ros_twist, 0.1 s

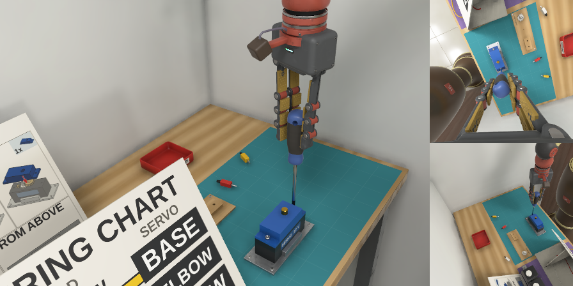R 485 -15 222, 0 0 -100, 92 -39 0, 32. Camera 238 565 613, 49 -68 -55, -83 -56 -5

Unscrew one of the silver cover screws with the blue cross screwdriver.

twist: {linear: {x: 0.000, y: -0.001, z: -0.015}, angular: {x: 0.00, y: 0.00, z: -1.14}}
gripper: {position: 0.022}
